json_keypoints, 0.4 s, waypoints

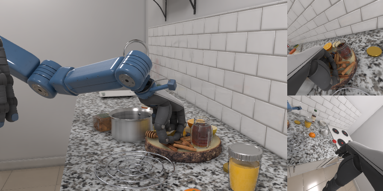R 759 69 240, 0 0 -100, 100 0 0, 136, tips 21 -15 175, 30 148 177, 6 149 178, -18 150 173, -40 147 146. L 893 558 38, 11 2 -99, -5 -100 -3, 0, tips 24 -56 154, 28 -76 156, 8 -62 99, -14 -57 89, -30 -57 80. Camera 1264 -163 355, -54 82 -20, 83 55 0
{"right": {"points": [759.7, 69.6, 359.7, 681.3, 69.3, 239.8, 837.6, 69.4, 239.5], "thumb": [21.2, -15.5, 175.3], "index": [29.9, 148.4, 177.0], "middle": [5.6, 149.1, 178.0], "ring": [-17.8, 149.7, 172.7], "little": [-39.9, 147.0, 145.9]}, "left": {"points": [879.9, 555.5, 157.8, 892.2, 548.0, 38.2, 893.2, 568.0, 38.8], "thumb": [24.4, -55.8, 154.2], "index": [28.3, -76.0, 156.0], "middle": [8.1, -61.6, 98.8], "ring": [-13.9, -56.9, 88.6], "little": [-29.9, -57.1, 79.6]}}

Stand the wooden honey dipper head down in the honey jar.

{"right": {"points": [759.7, 69.4, 359.6, 681.4, 69.3, 239.8, 837.7, 69.3, 239.5]}, "left": {"points": [880.2, 555.1, 169.6, 892.4, 547.5, 50.0, 893.5, 567.4, 50.5], "thumb": [25.3, -62.7, 150.9], "index": [28.6, -70.6, 153.4], "middle": [8.9, -61.7, 92.3], "ring": [-14.2, -58.4, 82.1], "little": [-29.9, -58.4, 74.6]}}
